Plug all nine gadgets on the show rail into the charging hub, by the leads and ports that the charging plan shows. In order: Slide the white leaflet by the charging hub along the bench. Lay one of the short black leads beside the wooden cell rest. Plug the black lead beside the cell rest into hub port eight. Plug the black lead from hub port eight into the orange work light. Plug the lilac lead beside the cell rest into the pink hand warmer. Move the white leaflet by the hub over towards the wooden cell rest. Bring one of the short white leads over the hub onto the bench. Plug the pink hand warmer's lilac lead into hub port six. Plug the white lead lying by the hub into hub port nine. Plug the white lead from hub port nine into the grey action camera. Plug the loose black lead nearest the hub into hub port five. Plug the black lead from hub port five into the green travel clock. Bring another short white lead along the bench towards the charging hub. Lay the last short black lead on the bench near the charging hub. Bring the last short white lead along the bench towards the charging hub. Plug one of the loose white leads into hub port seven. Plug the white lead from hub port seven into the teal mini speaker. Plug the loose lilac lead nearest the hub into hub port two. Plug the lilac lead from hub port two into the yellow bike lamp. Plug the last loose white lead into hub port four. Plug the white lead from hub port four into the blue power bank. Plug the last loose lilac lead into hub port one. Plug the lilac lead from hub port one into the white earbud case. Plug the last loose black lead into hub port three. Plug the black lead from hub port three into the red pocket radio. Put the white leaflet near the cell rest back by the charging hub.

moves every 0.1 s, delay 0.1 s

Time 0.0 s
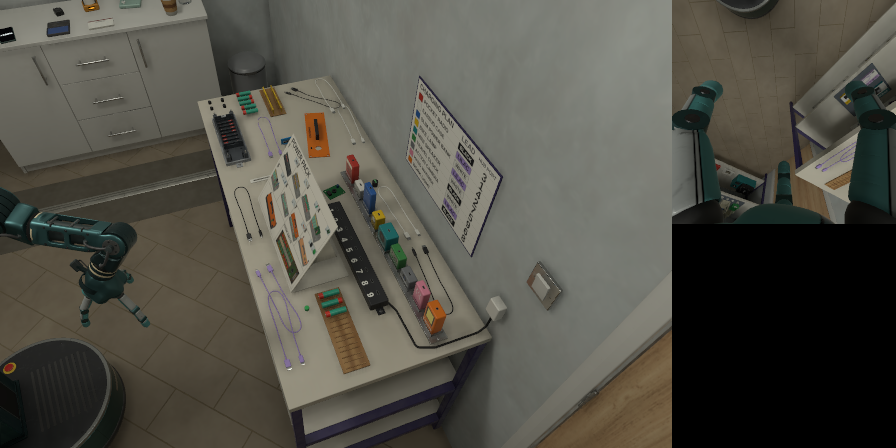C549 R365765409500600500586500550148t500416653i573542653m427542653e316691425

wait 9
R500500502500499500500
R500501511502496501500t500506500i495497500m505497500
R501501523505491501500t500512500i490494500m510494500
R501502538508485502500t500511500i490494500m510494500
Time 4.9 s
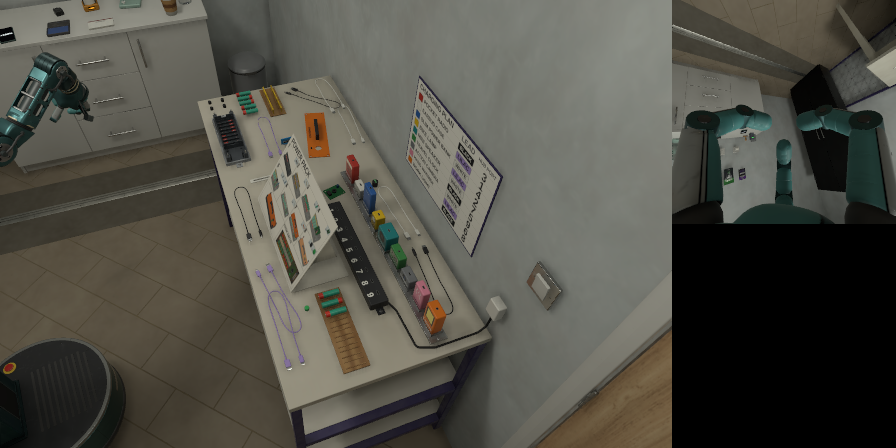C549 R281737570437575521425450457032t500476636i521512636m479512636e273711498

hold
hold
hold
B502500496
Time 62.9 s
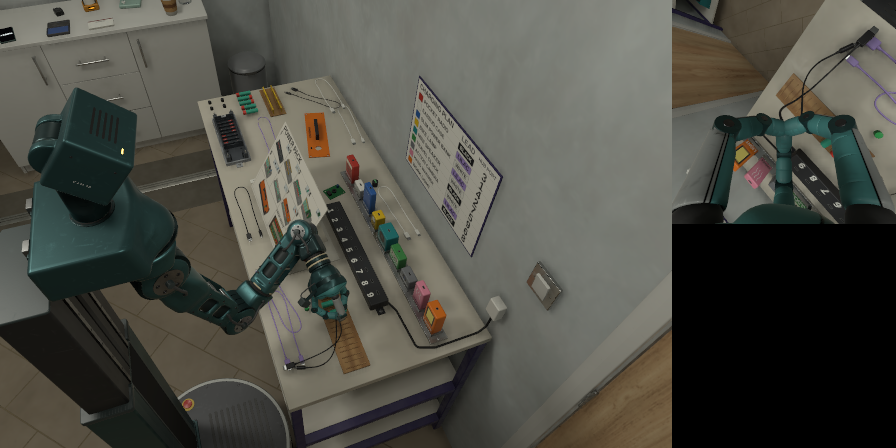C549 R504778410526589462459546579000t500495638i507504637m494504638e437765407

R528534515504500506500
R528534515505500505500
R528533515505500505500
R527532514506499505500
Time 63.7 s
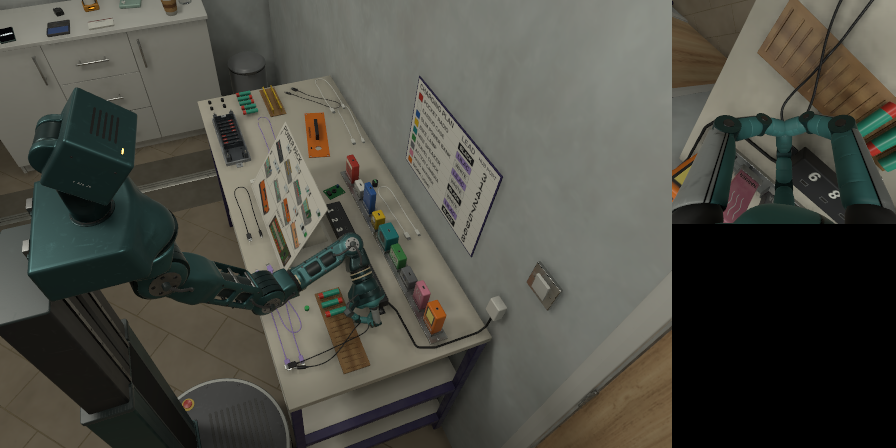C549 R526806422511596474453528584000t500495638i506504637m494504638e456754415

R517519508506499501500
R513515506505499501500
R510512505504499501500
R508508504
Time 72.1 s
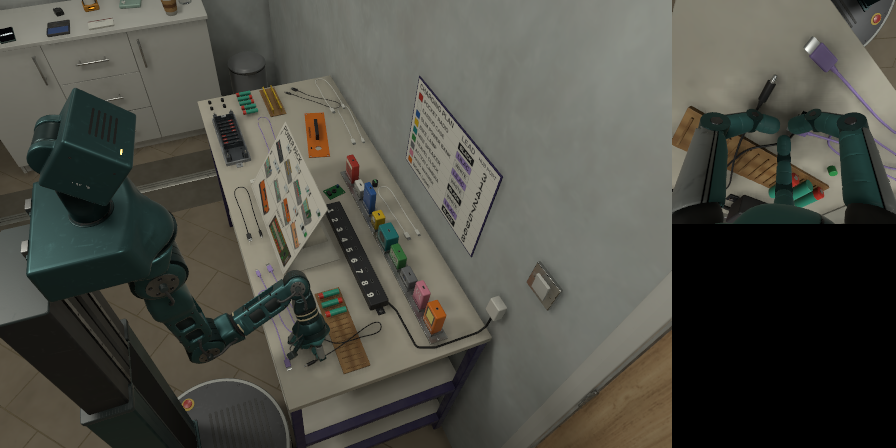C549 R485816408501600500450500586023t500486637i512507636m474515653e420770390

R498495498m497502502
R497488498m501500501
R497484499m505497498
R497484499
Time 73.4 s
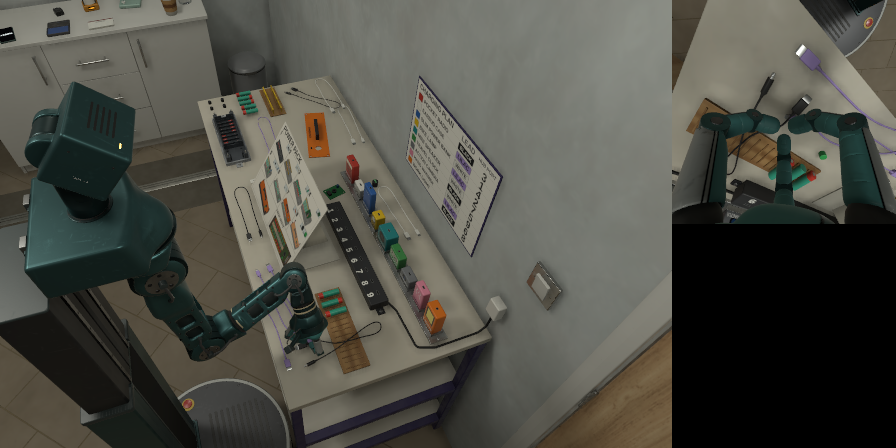C549 R483805407500600500449500586021t500486637i512507636m476514653e420767390

R500476500e501478501
R500478500e500478500
R500478500e500478500
R500480500e500478500
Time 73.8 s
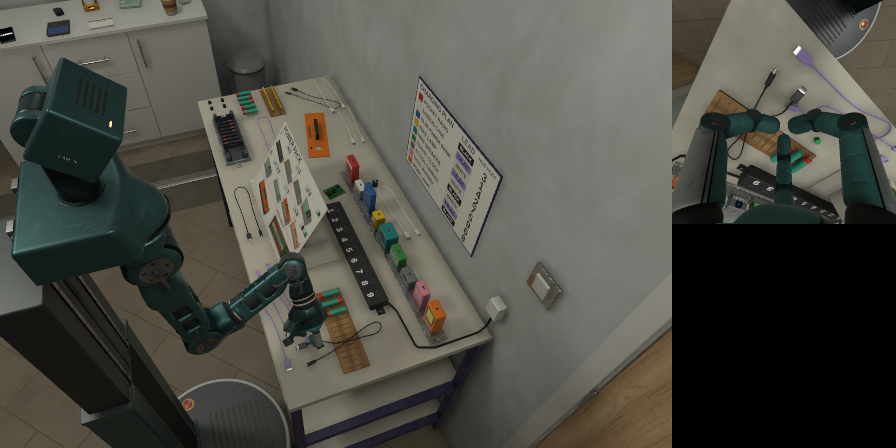C549 R483795407500600500449500586021t500486637i512507636m476514653e420758390

R500487500e499481499
hold
hold
hold
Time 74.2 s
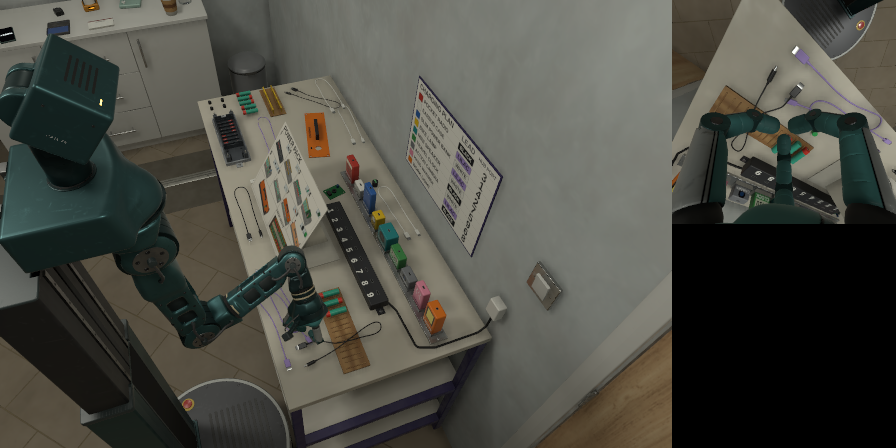C549 R483789407500600500450500586021t500486637i512507636m476514653e420750390

hold
hold
R502506502497495497500t500498500i502501500m490506493
R504513505494488493500m495503486
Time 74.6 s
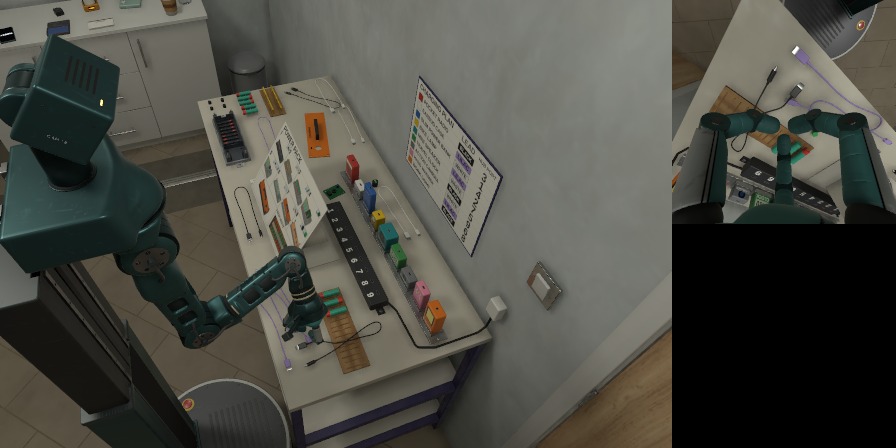C549 R483790407500600500449500586021t500486637i512507636m476514653e420751390

R505522508491481489500m497502485
R506526509489476486500m504498490
R505528510488473485500m508496496
R505526510489472485500m509495499
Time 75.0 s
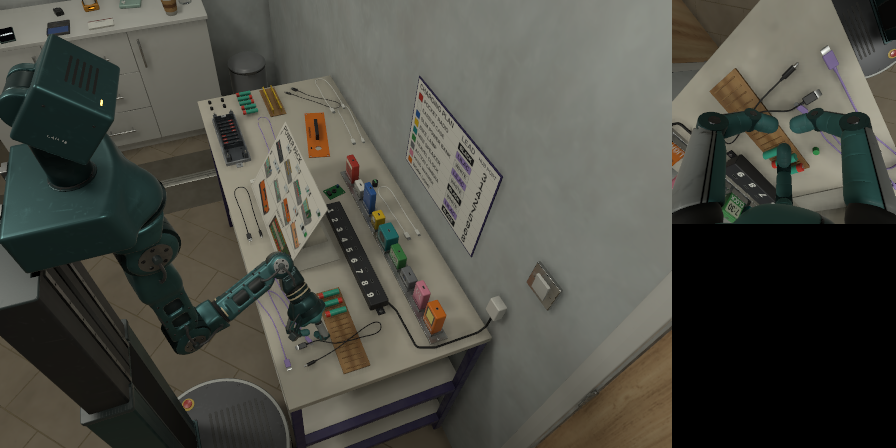C549 R486799410518598488428521567025t500484637i514508636m474515637e414751386

R504523508491475487500m511494500
R502518506493479489500t500502499i497498499m501499499
R501513505495484492500t500505497i493496496m504498496
R501509504497489495500t500499500i501500500m503498500
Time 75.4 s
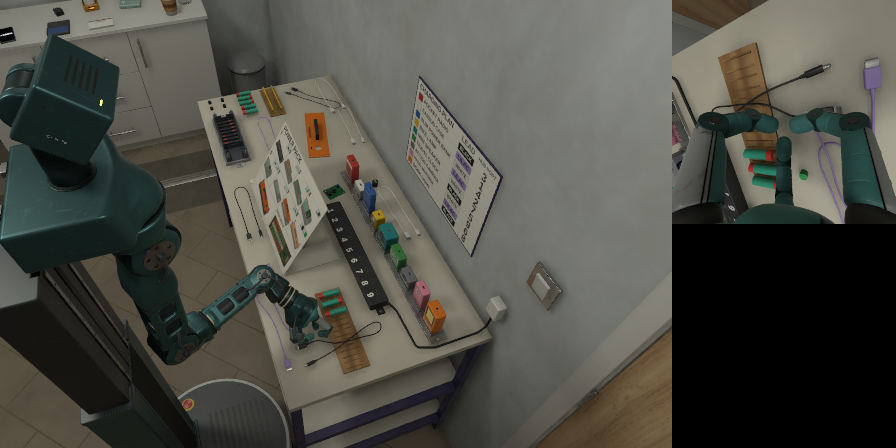C549 R488807413539591485416542536018t500485636i513507636m482510636e408750380

R501505502498494497500t500500499i499499499m505497499
R500502501499497499500t500497502i504502502m503499502
Rt500499501
hold
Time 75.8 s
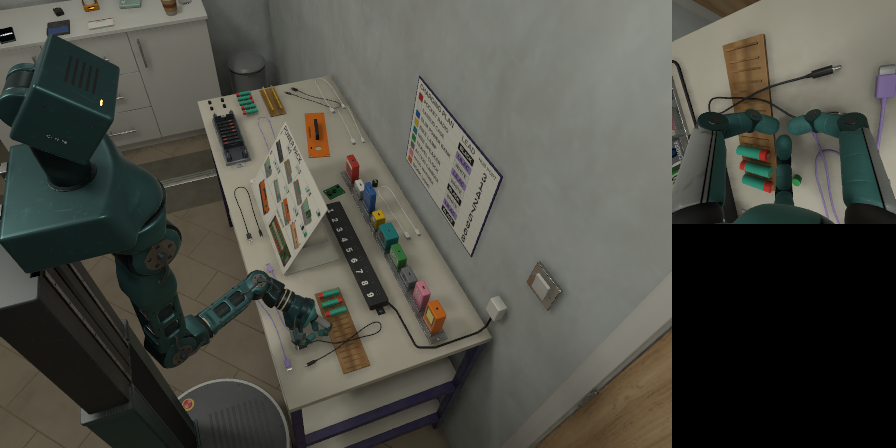C549 R488809414543589486415545528014t500485636i512507635m486508636e407750378

hold
R508510499
R514520499
R513521499
R509517499
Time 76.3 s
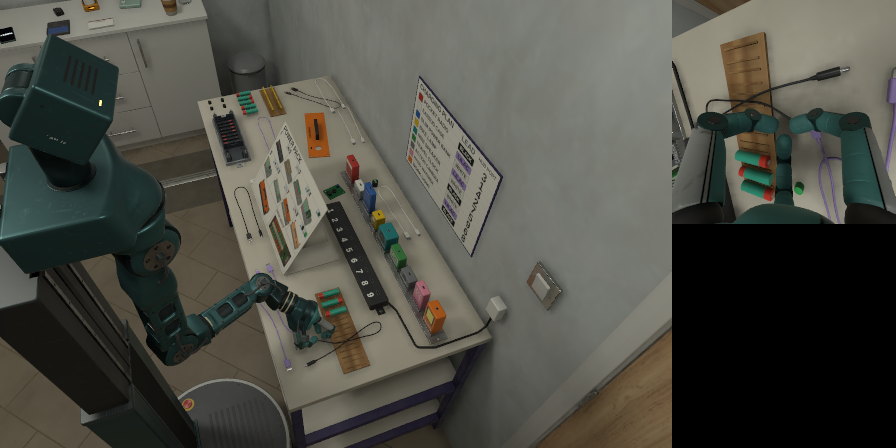C549 R491813413543589486415545528015t500484636i514508636m486508637e408750380

R504512498
R501509499
R499508500
R499510500
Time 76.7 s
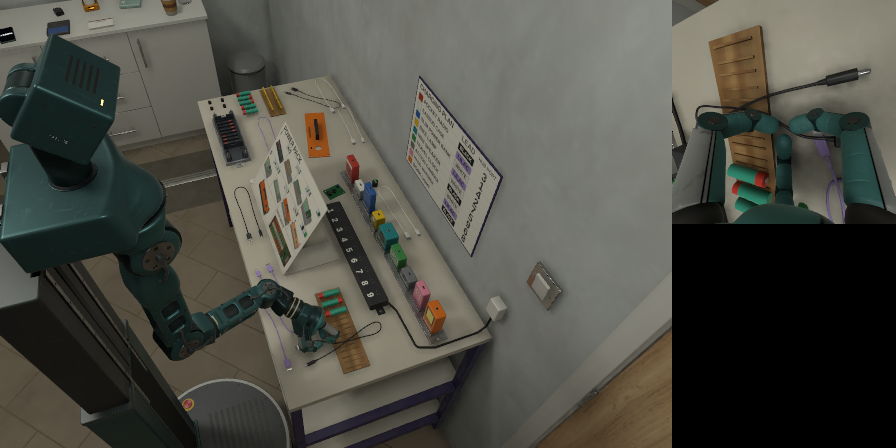C549 R494819413543589486415545528015t500484636i514508636m486508636e410751383

hold
R499510499500500500500
Ri501501502m498501501
Rm498501502
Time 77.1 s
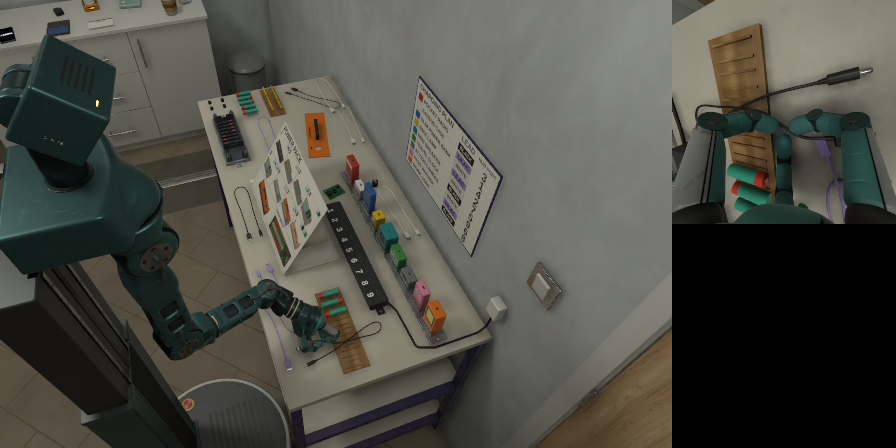C549 R494819413543589486415546528014t500484636i513508635m487507635e411751383

Rt500503500i500500502m501500502
R499510499t500505500i498499501m503498501
Rt500505500
Rt500505500i497498501m503498501
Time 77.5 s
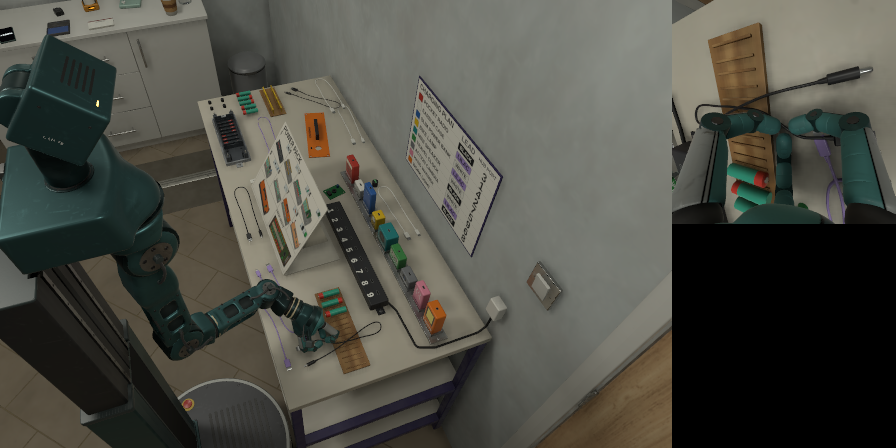C549 R494819413543589486415545528010t500487637i513507635m489507636e411751383

Rt500505500m503498501
Rt500505500m503498501
Rt500505500i497499502m503498501
Rt500505499m504498500
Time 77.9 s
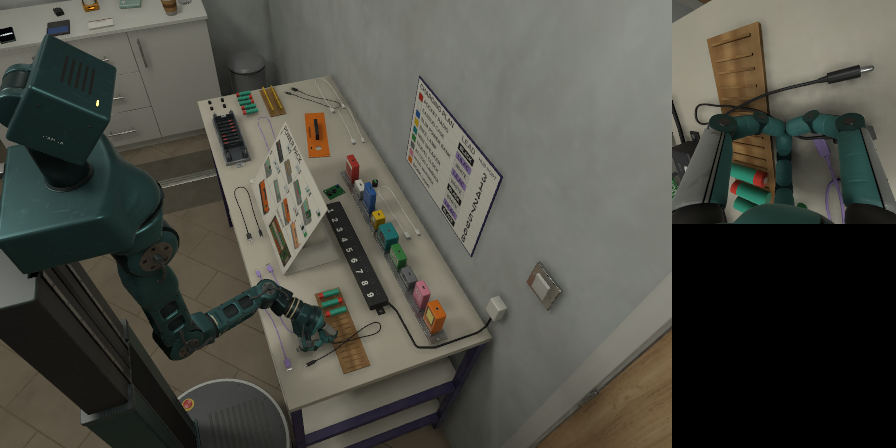C549 R493819413543589486415545528002t500492637i510506635m492505636e411751383

Rt500506499i497498501m504498500
R501510498t500506499i497498501m504498500
Ri496498501m505497500
Ri496498500
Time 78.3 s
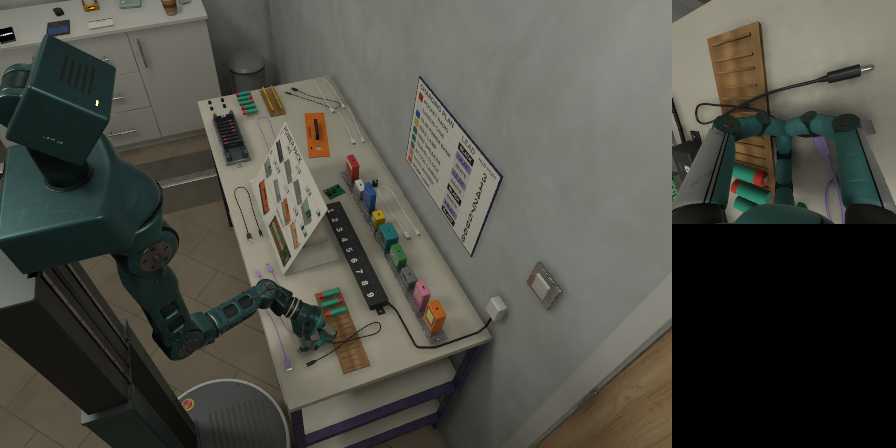C549 R493819413544589486415546528000t500494639i508505637m493504637e411751383

Ri495497499
R501511498i495497499m506497499
hold
Ri494497499
hold
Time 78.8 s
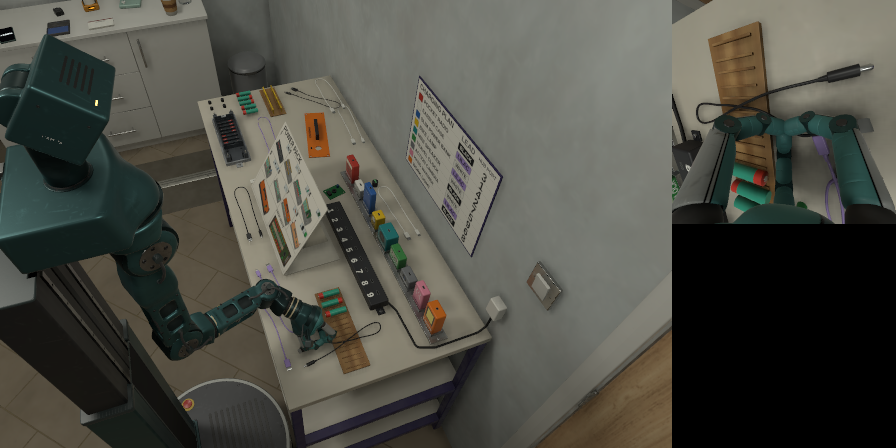C549 R493819414544589486416546528000t500494639i507504638m493504638e411751383

Rt500507494i494497495m506496495
Rt500513489i486492488m514492487
Rt500519483i479488479m521488479
Rt500520482i477487477m523487476
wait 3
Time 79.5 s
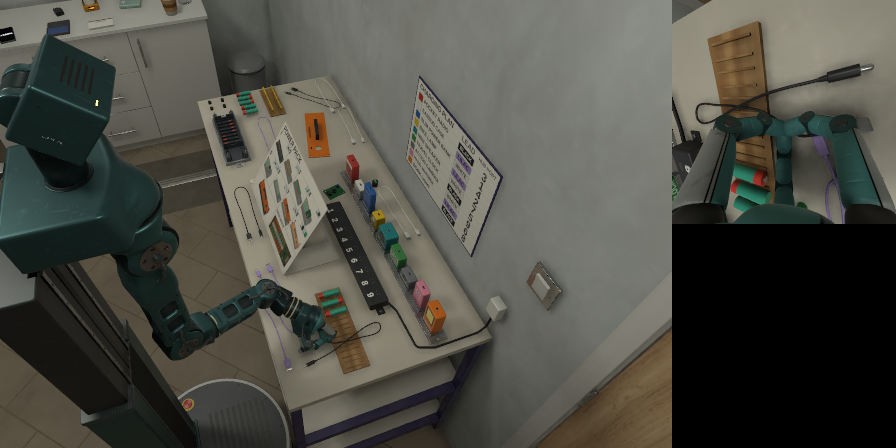C549 R493819414544589486415546528000t500496638i507504637m493504637e411751383

R501509498
R501504498
R501497498
R498490499
R496484500
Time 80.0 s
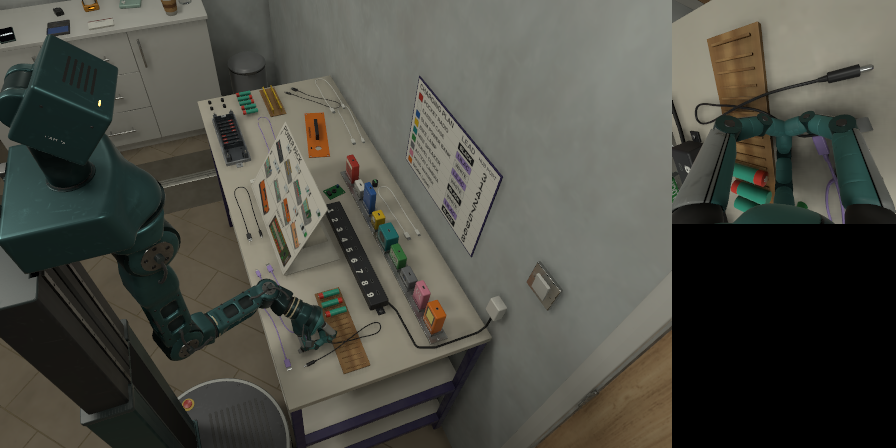C549 R493819413543589486415545528000t500496638i507504637m493504637e410751383

R494483501
R494485501
R496488501
R498491501
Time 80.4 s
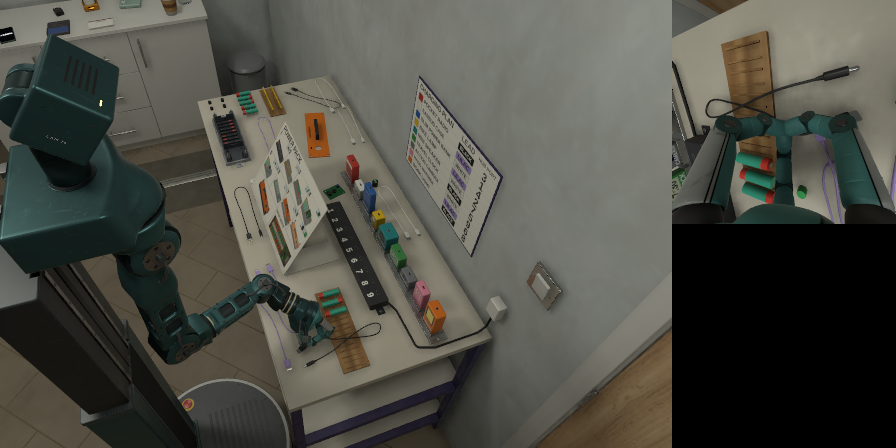C549 R491812413544589486416546528000t500496638i507504637m493504637e408750380

R500494501
R500497500
hold
hold
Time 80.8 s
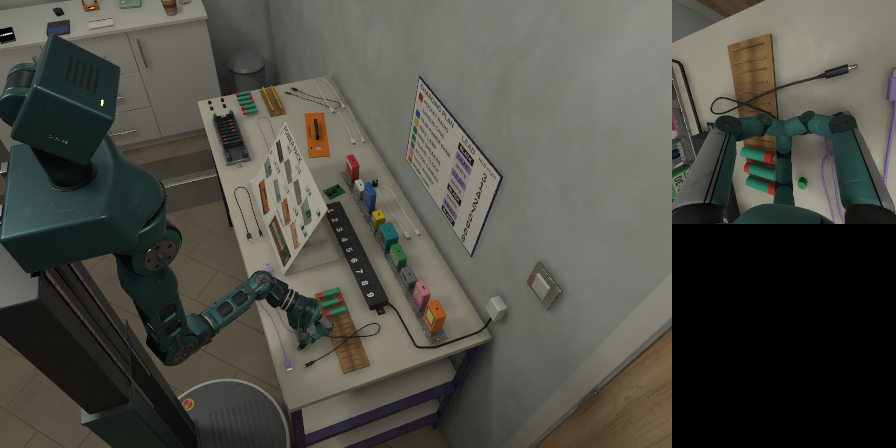C549 R491809414543589486415546528000t500496638i507504637m493504637e408750379

hold
hold
hold
hold
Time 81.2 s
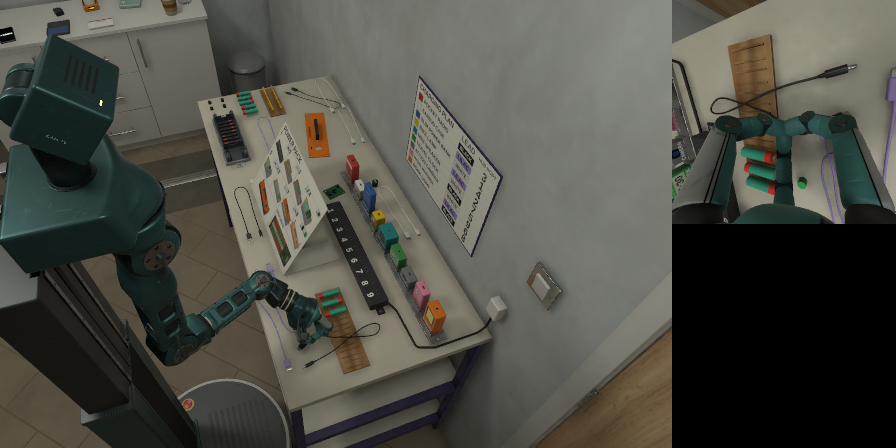C549 R491809414544589486416546528000t500496638i507504637m493504637e407750379

hold
hold
hold
hold
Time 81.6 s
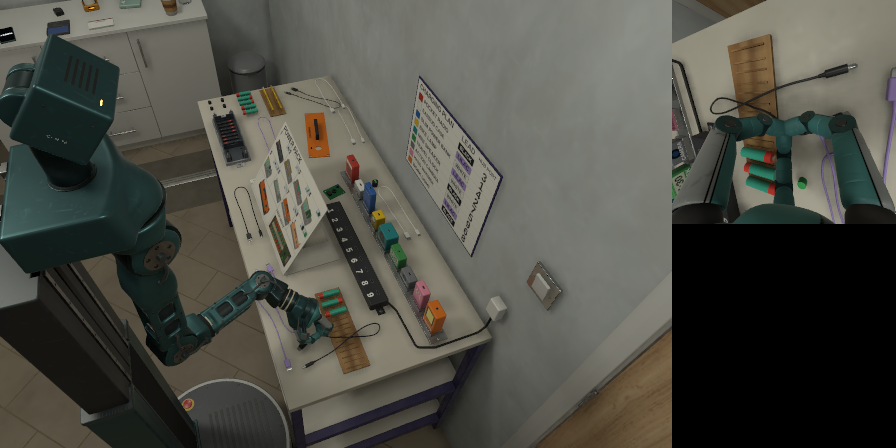C549 R491809414544589486416546528000t500496638i507504637m493504637e407750379

hold
hold
hold
hold
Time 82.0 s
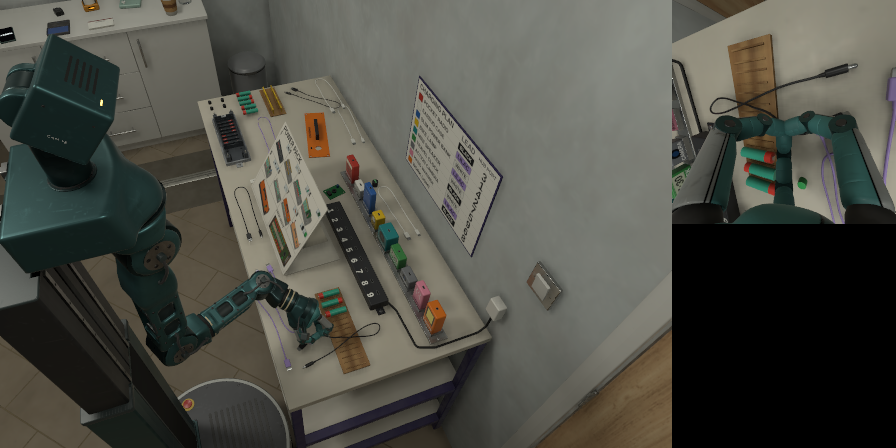C549 R491809414544589486415546528000t500496638i507504637m493504637e407750379

hold
hold
hold
hold
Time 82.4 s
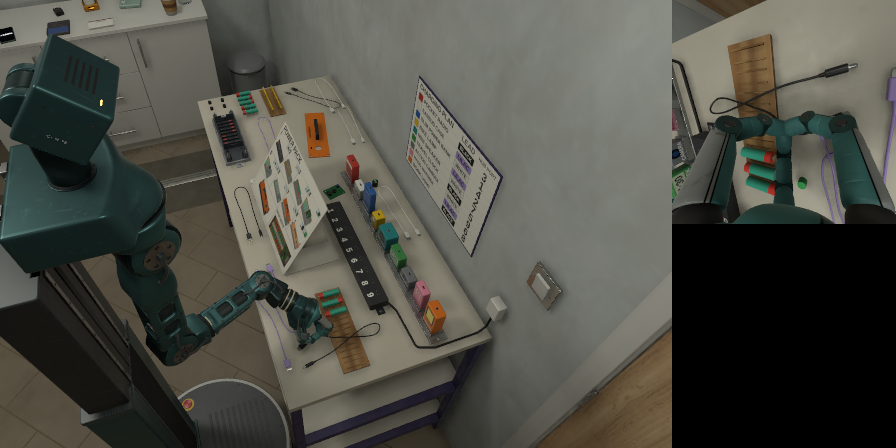C549 R491809414544589486416546528000t500496638i507504637m493504637e407750379

hold
hold
hold
hold
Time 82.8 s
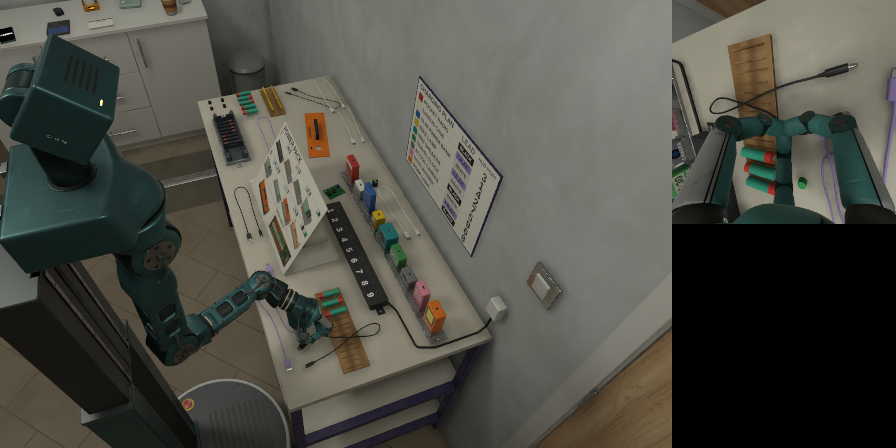C549 R491809414544589486416546528000t500496638i507504637m493504637e407750379

hold
hold
hold
hold
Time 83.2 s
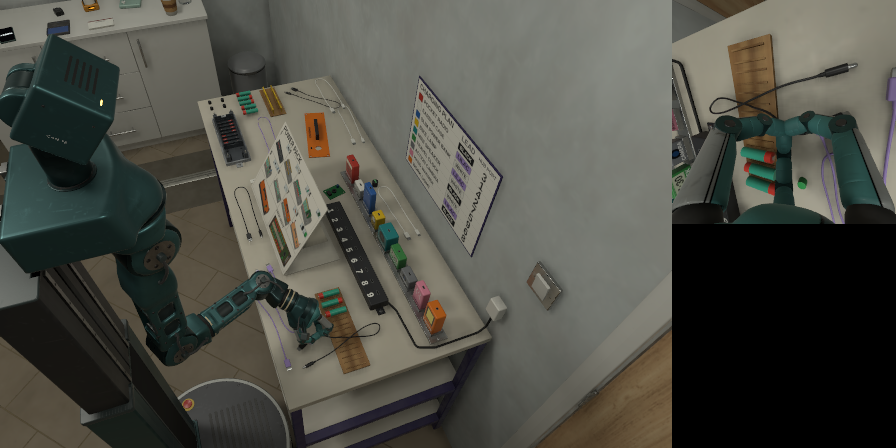C549 R491809414544589486415546528000t500496638i507504637m493504637e407750379

hold
hold
hold
hold
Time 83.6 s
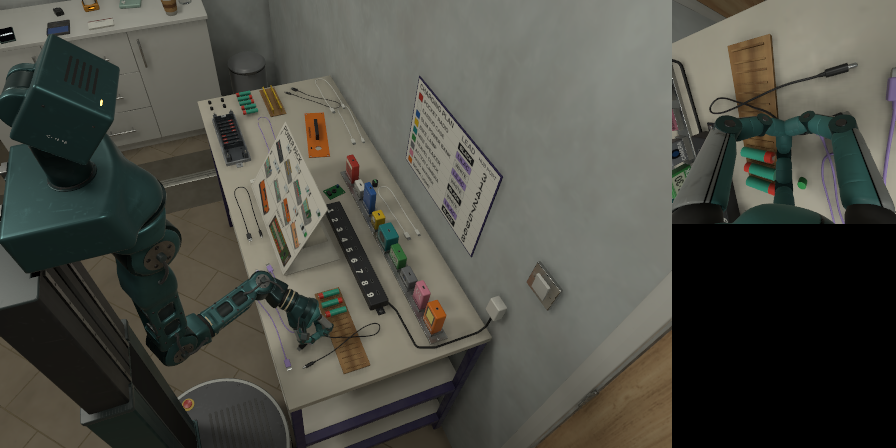C549 R491809414544589486415546528000t500496638i507504637m493504637e407750379

hold
hold
hold
hold
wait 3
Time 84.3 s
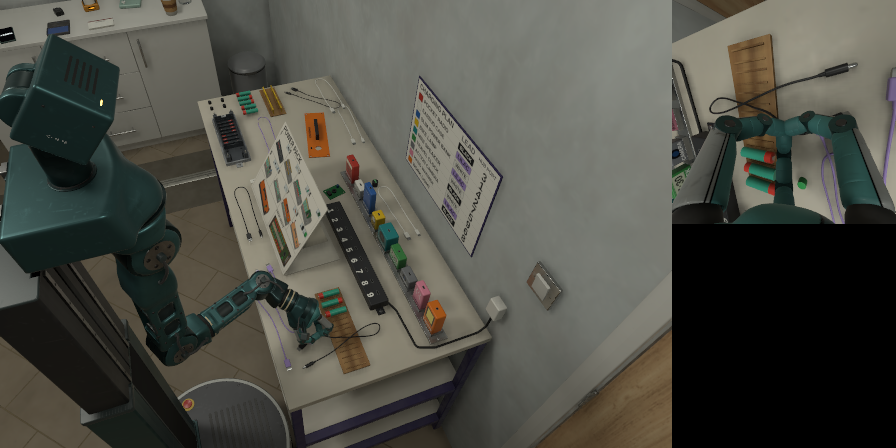C549 R491809414544589486415546528000t500496638i507504637m493504637e407750379

hold
hold
hold
hold
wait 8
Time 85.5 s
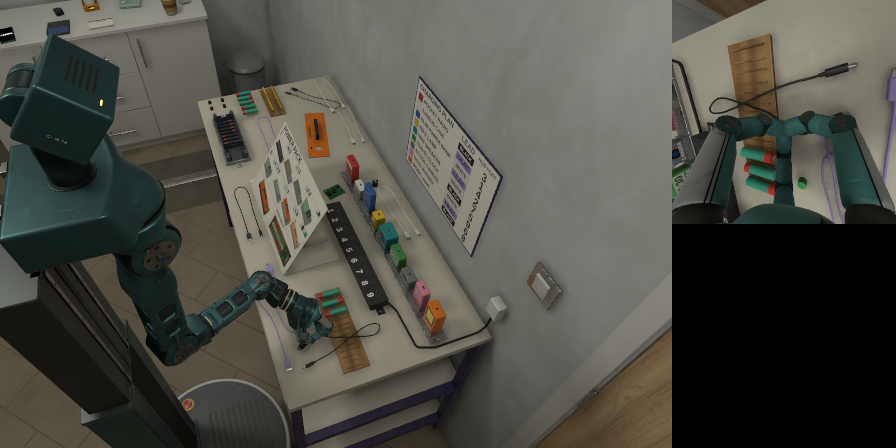C549 R491809414544589486415546528000t500496638i507504637m493504637e407750379

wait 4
R501500500
R509500495500505500500
R518501490500509500500
R523509487500512500500
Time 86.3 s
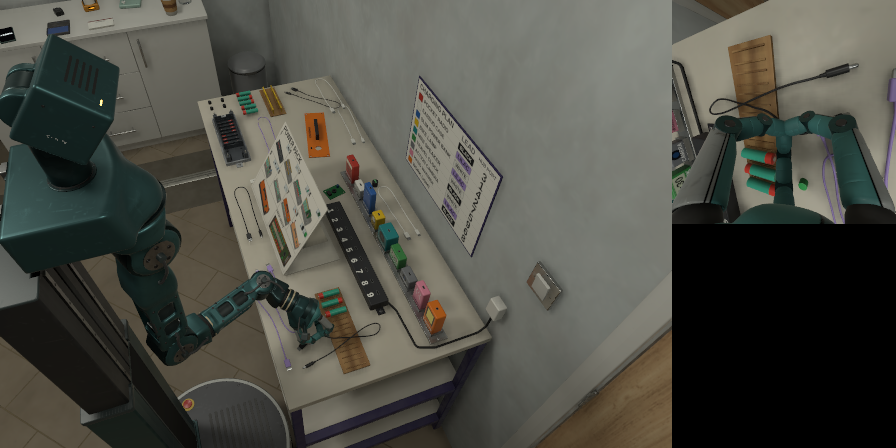C549 R492809413543589485416546530000t500496638i507504637m493504637e408750380

R522517487500512500500
R514518492
R505513497500503500500
R500508499
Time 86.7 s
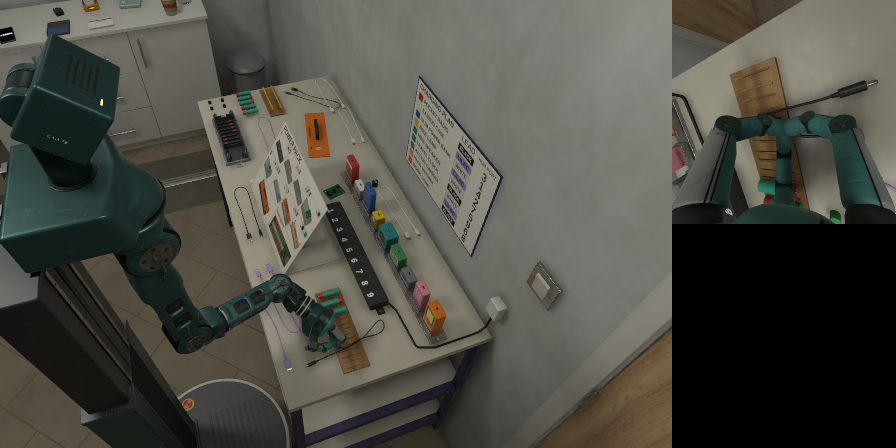C549 R500815408540589479421545542000t500496638i507504637m493504637e415751387

R500504500
hold
hold
Rt500518485i479488480m521488479
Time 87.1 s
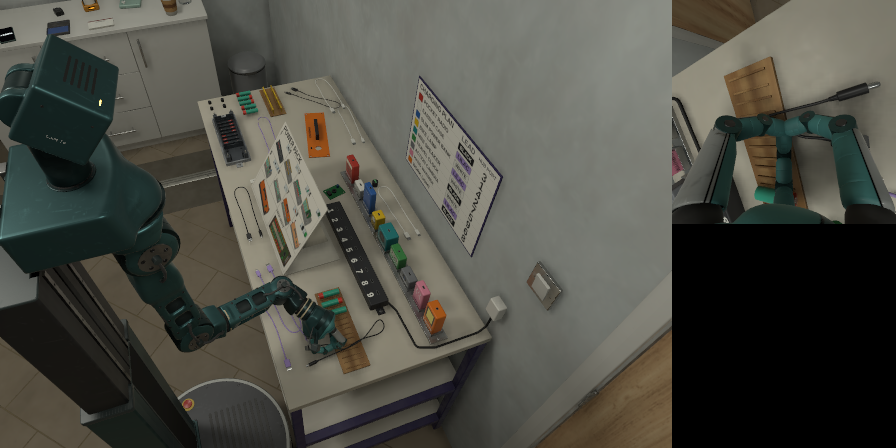C549 R500817408540589479422546542000t500496638i507504637m493504637e416751388

R500501500t500516487i482489483m519489483
Rt500512489i485491486m515491486
Rt500500495i496498493m504497493
Rt500488499i506504498m494504498
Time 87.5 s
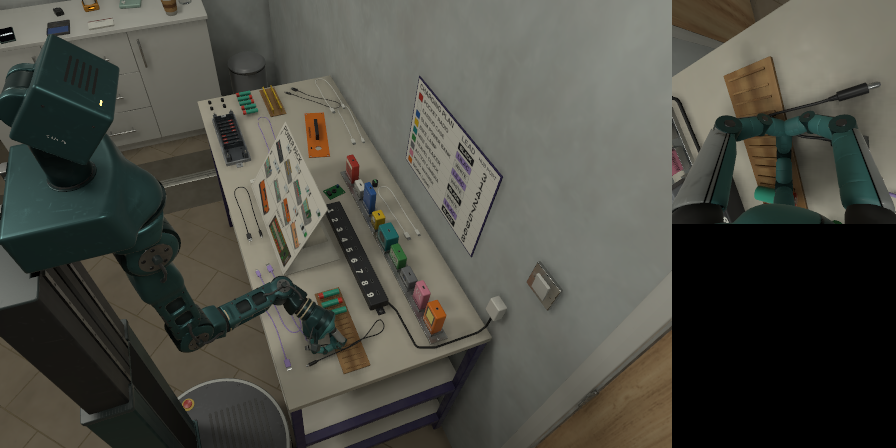C549 R500817408540589479422545542000t500496638i507504637m493504638e416751388

Rt500486500i509505499m491505499
Rt500489501i510506502m490506501
Rt500495500i506503502m494503502
Rt500499499i502501501
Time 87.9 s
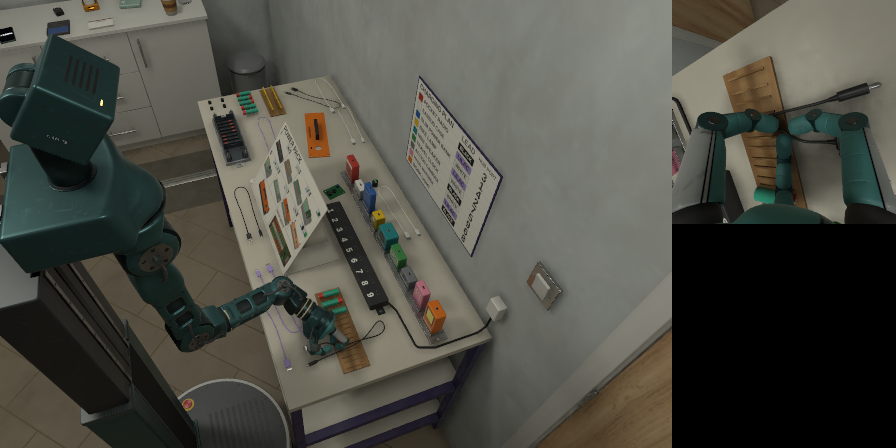C549 R500817408540589479422545542016t500482637i514508636m487508635e416751388

hold
Rm497501501
hold
R499500501
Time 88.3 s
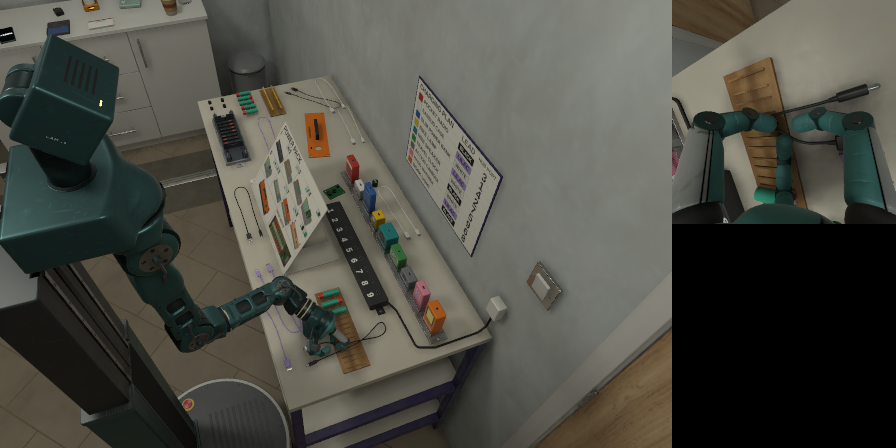C549 R500817408540589479422545542020t500481636i516509636m485508636e416751388

R499498501m497502502
R497495502
R496491503
R493484504m501500500
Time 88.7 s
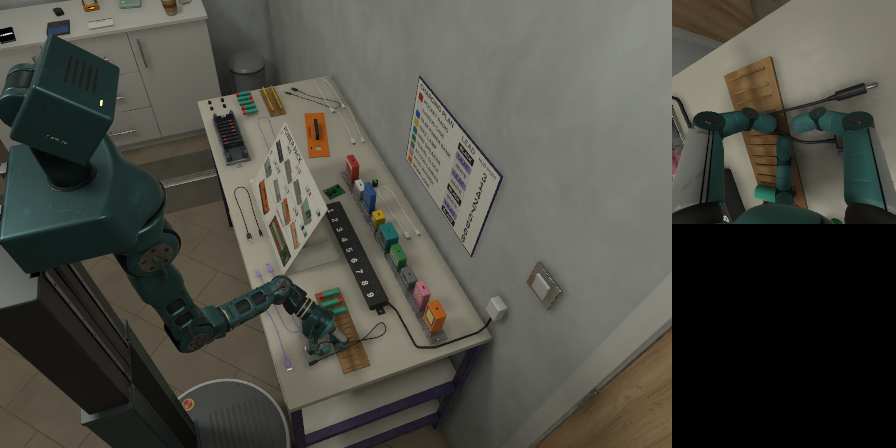C549 R500816408540589479422545542021t500481636i516509636m483510637e415751388

R490477505
R490478504
R493484503
R496492502
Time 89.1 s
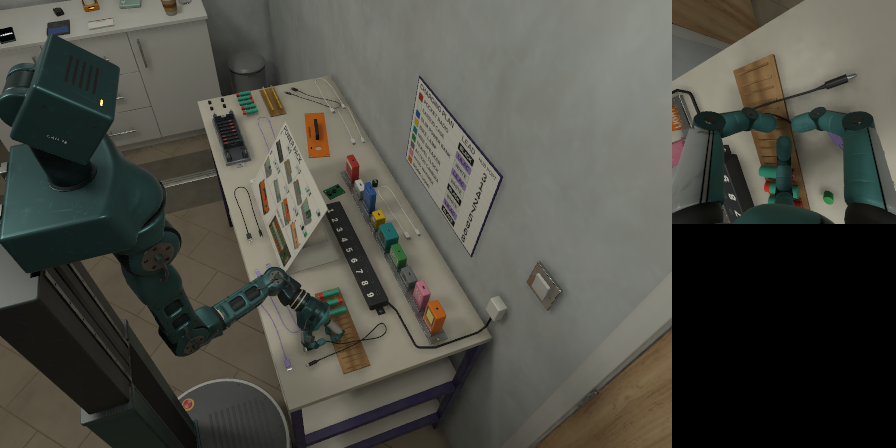C549 R496808410540589479422546542021t500481636i516509636m484510637e413751385

hold
hold
hold
R499501500501502506500t500501500i499499500m502499499
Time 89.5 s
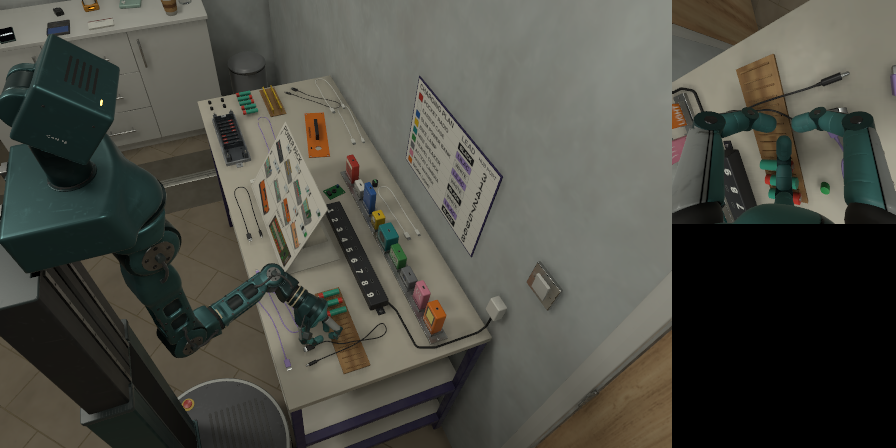C549 R495806411540589479422546542021t500481636i516509636m484509637e412751385

R496503500503505513500t500501499i498499499m503498498
R494503500505507521500t500504498i494497497m506496496
R492503500507508526500t500501499i499499499m502499499
R492501500508507526500t500503499i496497498m504498498
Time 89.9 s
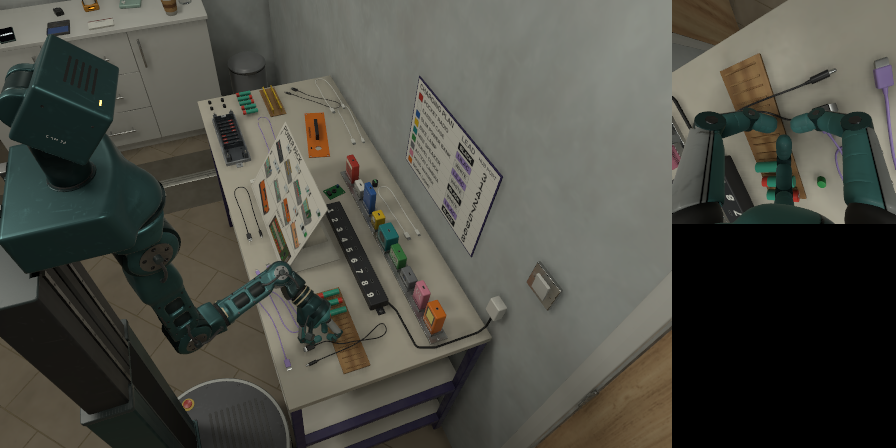C549 R493807411523595481418530549016t500483636i514508636m487508635e415751388

R493500499507505522500t500500502i502501502m498501502
R494499498505504516500
R495499498504503511500t500499501
R497499499503501507500
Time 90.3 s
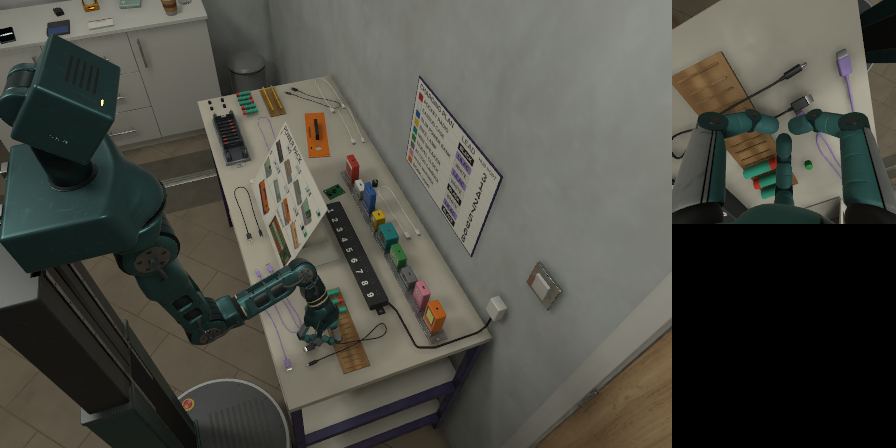C549 R489808411491599490418499557014t500484636i513508636m487507636e423750392

hold
R500500500500500501500
hold
hold
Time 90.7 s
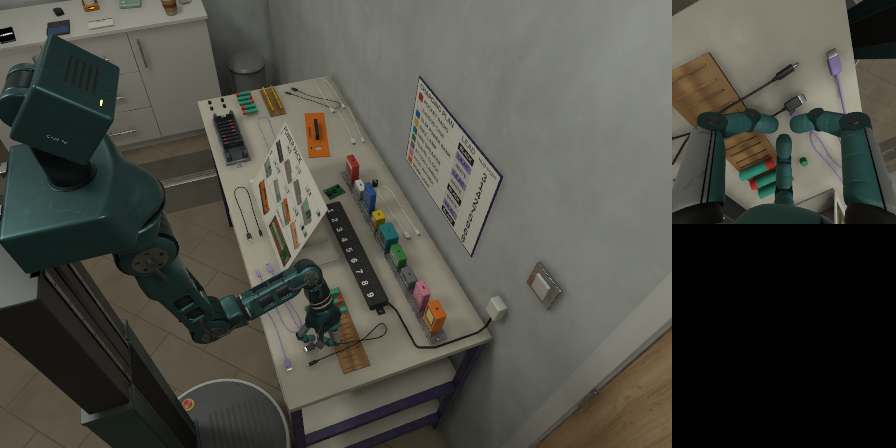C549 R488807410485599493419492557016t500484636i514508637m486508636e425750393

R495513499
R491526498500501500500
R492528498
R497521499
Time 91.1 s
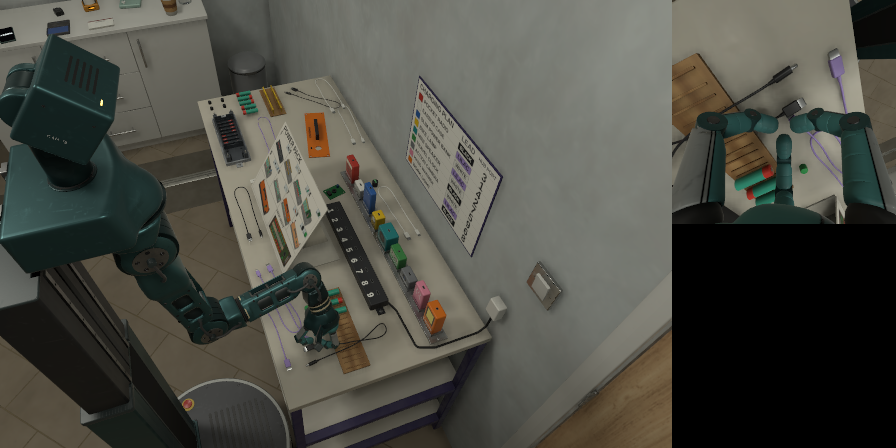C549 R487813410484598493419492558016t500484636i514508637m486508636e424750392

R499514500
R500510500
R500510500
R500511500i500500502
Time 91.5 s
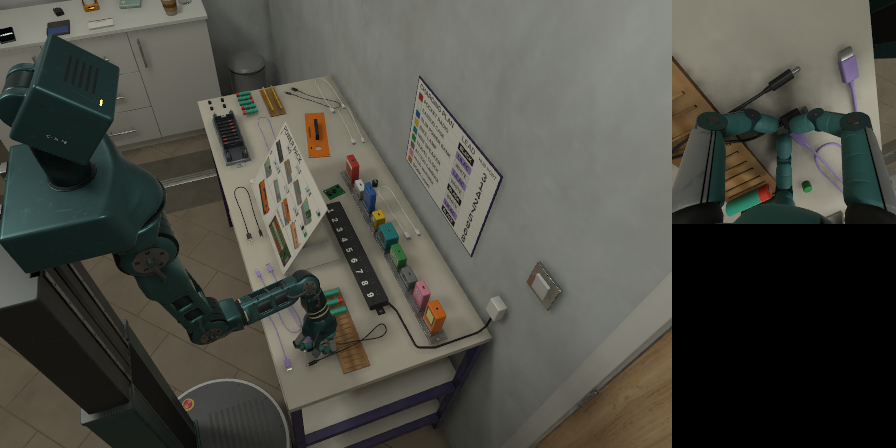C549 R486819410484598492419492558015t500484636i514508635m486508636e424750392

R500510500
Ri501501506
Rt500501500i502501504m501499500
Rt500503499i499500502m504498498
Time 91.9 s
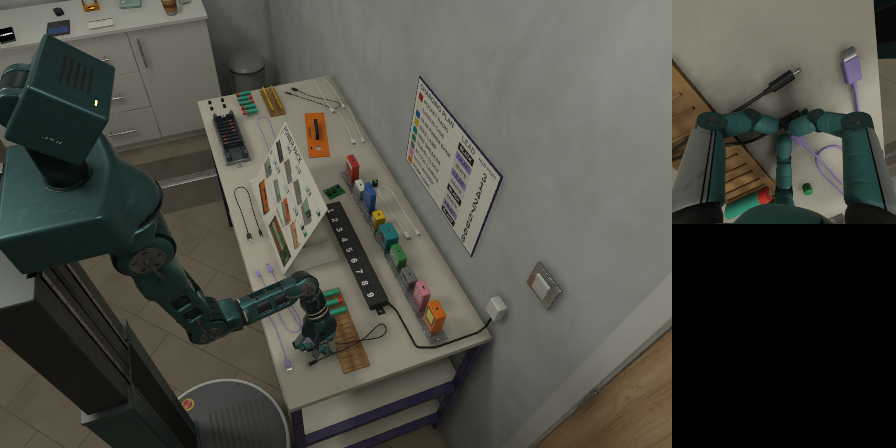C549 R486820410485599493419492558015t500484636i513508632m487508635e424750392

Rt500505497i497498500m506496496
Rt500502500i499500503m502499499
R500508501t500501500
hold
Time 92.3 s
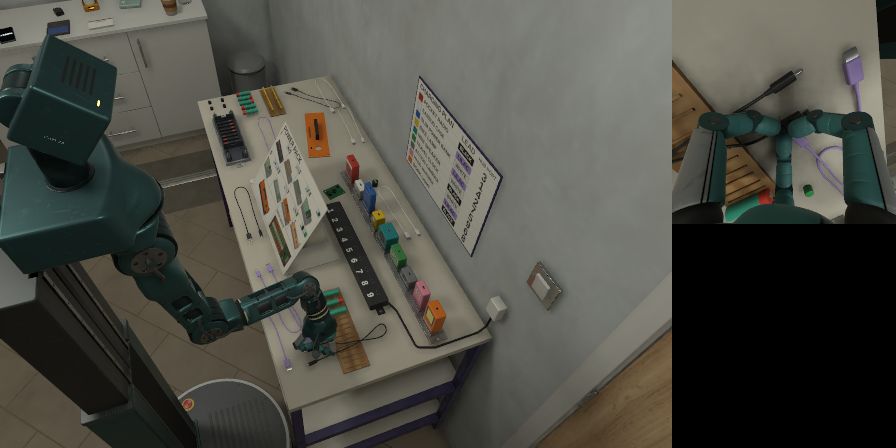C549 R486820410485599492419492558008t500487634i512507630m491505633e424750392

R499506501
R499500501
R499494501
R500487501t500501500i501501503m501500500
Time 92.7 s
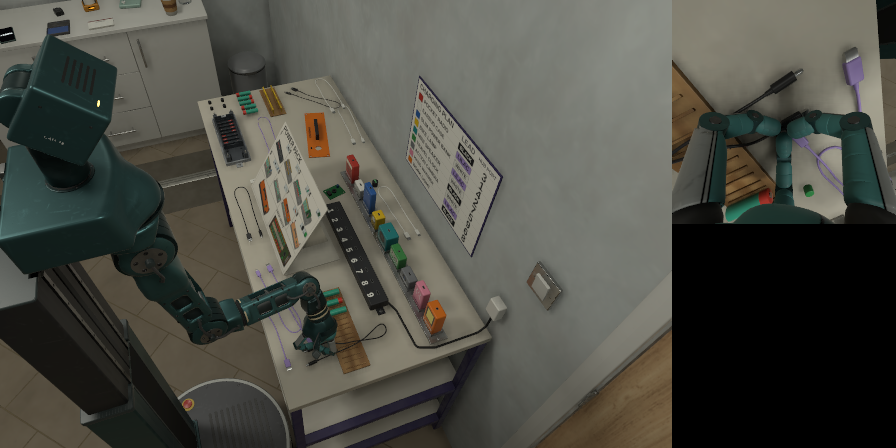C549 R486820410485599493419492558009t500487634i511507631m490506634e424750392

R499482500t500502500i499499501m502499500
R499478500t500503500i498499499m503498499
R499477500t500500502i501500503m499501503
R501481500t500503502i498499503m501499503
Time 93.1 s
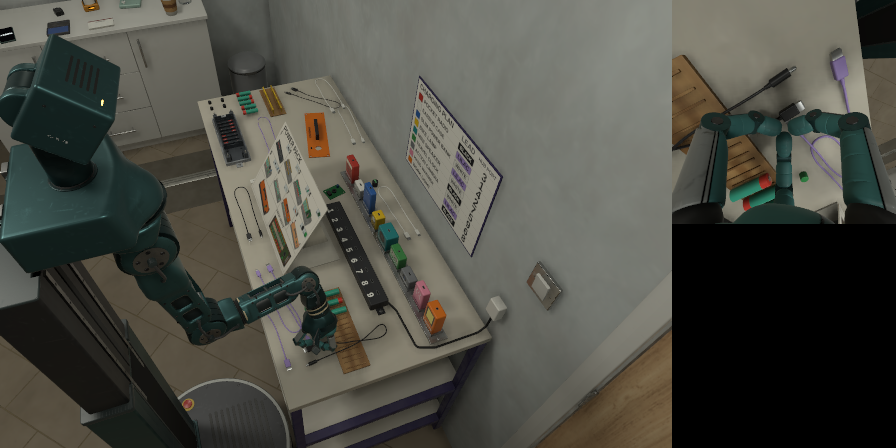C549 R486813410485599493419492558007t500488634i512507634m492505634e423750392

R501487500t500503502m502499503
R501493500t500504501i496498501m503498501
Rt500505500i495497500m504497500
Ri495497500
